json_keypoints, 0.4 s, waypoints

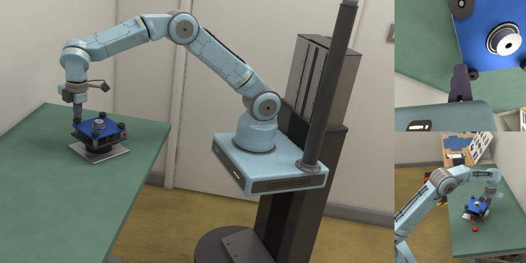R 693 -19 101, -1 0 -100, -46 89 0, 0. Base. Camera 824 1255 692, -35 -83 -44, -93 34 11
{"arm": {"points": [694.2, -18.4, 220.5, 698.1, -27.7, 100.5, 688.8, -9.9, 100.5]}, "base": [0.0, 0.0, 0.000]}

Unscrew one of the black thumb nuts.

{"arm": {"points": [715.7, 3.2, 220.8, 720.2, -5.5, 100.8, 711.1, 12.3, 100.8]}, "base": [0.1, -0.1, 0.000]}
